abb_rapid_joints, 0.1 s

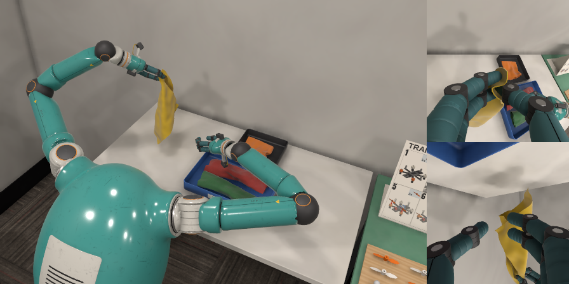R joints 89 98 -48 137 91 -22 -79, 483 -94 163, 46 79 -41, -86 51 0, 24, tips 0 -21 146, 12 20 147, -12 20 147. L joints 126 86 -48 111 -78 67 -37, 542 129 353, 59 -58 -56, -37 -81 45, 0, tips 0 3 146, 12 -3 147, -12 -4 147. Torso joints 320. Base. Camera -632 -590 1163, 71 29 -64, 42 -91 5
T_ROB_R: MoveAbsJ [88.7,98.0,-47.8,136.6,91.0,-22.3,-78.7], vmax, fine, tool0;
T_ROB_R: g_MoveTo 24.3;
T_ROB_R: Set_thumb [0.0,-21.1,145.5];
T_ROB_R: Set_index [11.5,20.2,146.8];
T_ROB_R: Set_middle [-11.5,20.3,146.9];
T_ROB_L: MoveAbsJ [126.3,85.8,-47.5,110.8,-77.5,66.9,-36.8], vmax, fine, tool0;
T_ROB_L: g_MoveTo 0.0;
T_ROB_L: Set_thumb [0.0,3.0,145.7];
T_ROB_L: Set_index [11.5,-3.1,147.1];
T_ROB_L: Set_middle [-11.5,-3.8,146.8];
Set_torso [319.8];
Set_base [0.0,0.0,0.0];

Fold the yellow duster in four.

T_ROB_R: g_MoveTo 24.4;
T_ROB_R: Set_thumb [0.0,-20.6,145.5];
T_ROB_R: Set_index [11.5,20.3,146.8];
T_ROB_R: Set_middle [-11.5,20.4,146.9];
T_ROB_L: Set_thumb [0.0,-23.6,128.1];
T_ROB_L: Set_index [11.5,19.5,134.2];
T_ROB_L: Set_middle [-11.5,17.6,134.8];
Set_base [0.0,0.1,0.0];
